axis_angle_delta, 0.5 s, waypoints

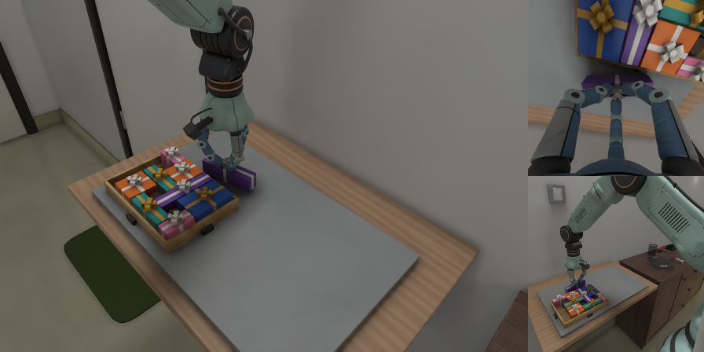R 515 218 74, 0 0 -100, 15 99 0, 17, tips 0 -14 146, 15 9 146, -15 9 146. Base. Camera 222 -293 528, 46 61 -64, 81 -58 2

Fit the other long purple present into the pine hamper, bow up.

position: -2.1 1.4 6.6; rotation: 0.01 0.03 1.00 7.1; gripper: 0.2; thumb: 0.0 1.6 -0.9; index: -2.1 -1.3 -1.3; middle: 1.8 -1.1 -1.2
base: 0.0 0.0 0.0
